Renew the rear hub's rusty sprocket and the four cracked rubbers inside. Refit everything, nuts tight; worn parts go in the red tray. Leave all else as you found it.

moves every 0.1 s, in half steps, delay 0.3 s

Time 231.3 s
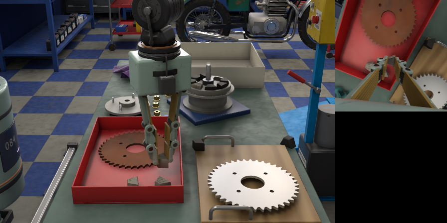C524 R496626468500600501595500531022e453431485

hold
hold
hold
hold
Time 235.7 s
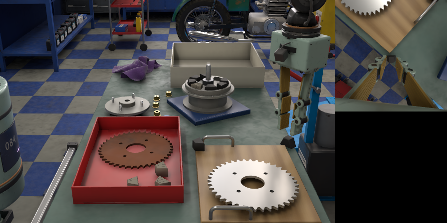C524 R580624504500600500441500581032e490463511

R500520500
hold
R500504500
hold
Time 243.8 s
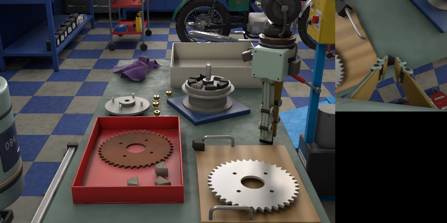C524 R568631510500600500554500584022e488460514

hold
hold
R502498500
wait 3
R498472500
R497444507500494500500
R489428524500470500500
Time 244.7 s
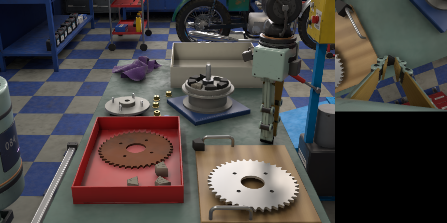C524 R568631510500600500554500584022e488460514

R482440543498444500500
R475452560498422502500
R470458571498410502500
R468464573500404502500
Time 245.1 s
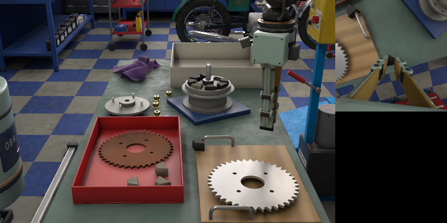C524 R567620514501600500536500593022e482452517

R471462575500404502500
R468462573501406504500
R470462573501406504500
R469464575503404504500
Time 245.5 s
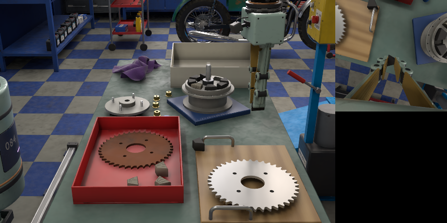C524 R561612527501600499479501598022e476446524

R469468577502402502500
R467472580502402502500
R467478580500402502500
R465480580500400502500
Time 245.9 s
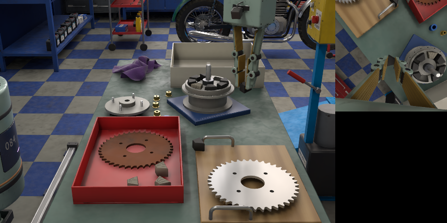C524 R555604543501600499422501563022e469440533

R466484582500400502500
R466484582503400504500
R468486582503400504500
R471496575502406502500
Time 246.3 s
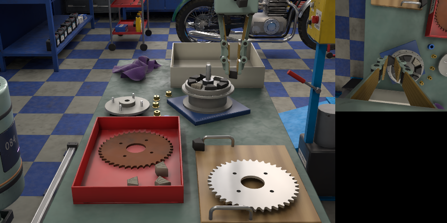C524 R547600561501600499401501488022e462435544

R476522558502430502500
R485546537502458502500
R494542515502482502500
R499518504
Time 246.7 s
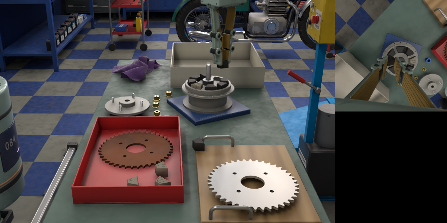C524 R541599576501600499428500431022e458434552

hold
hold
R500508500
R500518500
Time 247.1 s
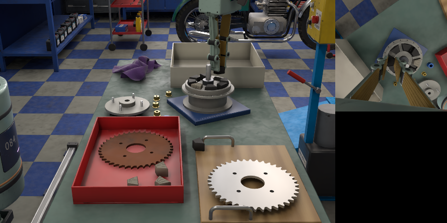C524 R540604578500600500433500425022e461436554

R502526500
R500526500
R500522502
R498518502
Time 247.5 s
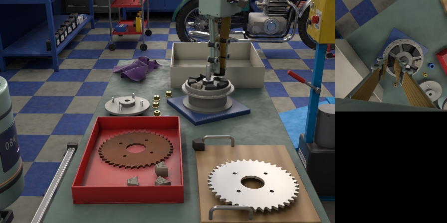C524 R540607578500600500433500425022e462437554

R498516502
R498514500
hold
hold
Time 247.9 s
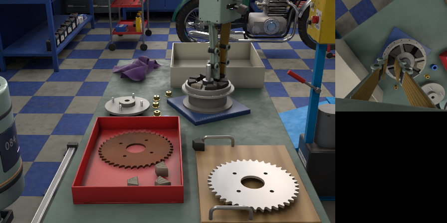C524 R540611579500600500433500426022e464439555

hold
hold
R500502500500500500510
R500502500500500500507
hold
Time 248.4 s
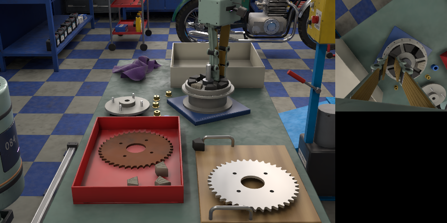C524 R540612579500600500433500425022e465440555

hold
R502496500
R502484500
R502466502
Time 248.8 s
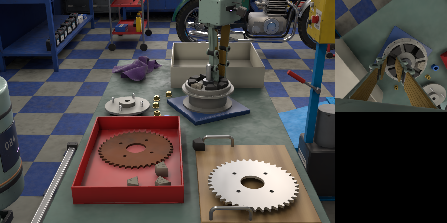C524 R540612579500600500433500425029e465440555

R500446502
R500434500
R500430500
R495434493
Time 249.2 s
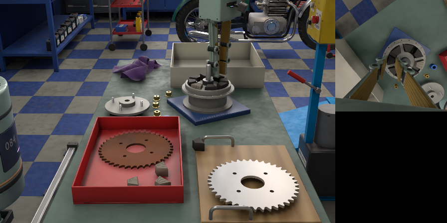C524 R540606579500600500433500425029e462437554

R485440484
R466462463500500500503
R446492439
R432520421500500502500
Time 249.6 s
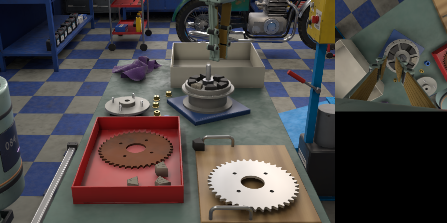C524 R539593577501600500433500425029e454430551

R427528416
R442524436
R469512468
hold
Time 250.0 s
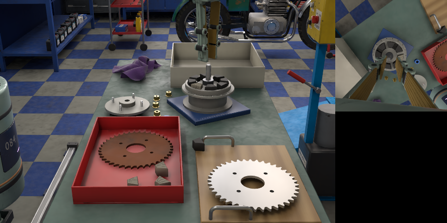C524 R527594563501600501433501425032e447424543

R502500502
hold
hold
R502528500
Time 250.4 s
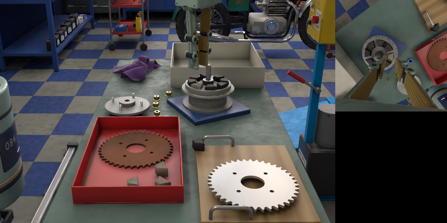C524 R523596559501600501433501425032e446423541

R502556500
R502572500
R500564500
R498548500
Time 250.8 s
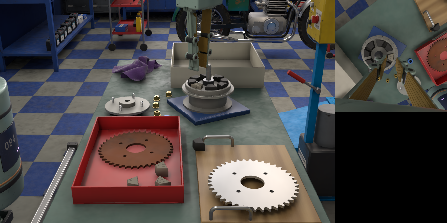C524 R523599559500600500433500425032e447424542

R500538500
R498518500
R500506500500500498482
R502502502
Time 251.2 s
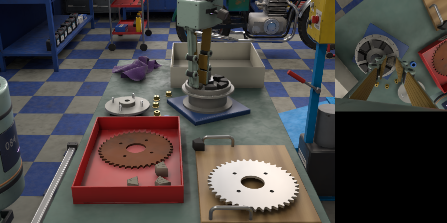C524 R523611559500600500433500425032e456430544

hold
hold
hold
hold
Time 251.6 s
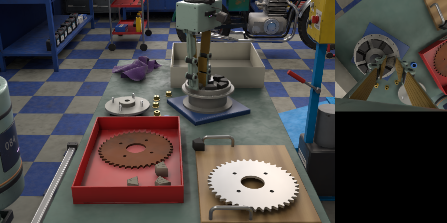C524 R523612559500600500433500425024e457431544

R500478500
R500452500
R500434500
R500436500
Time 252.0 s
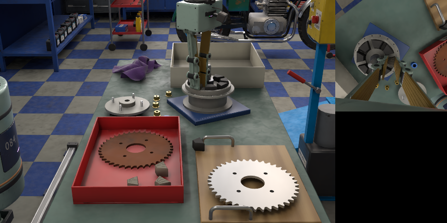C524 R523612559500600500433500425022e456430544

R500440502
R500438500
R497440496
R494444487500504502500
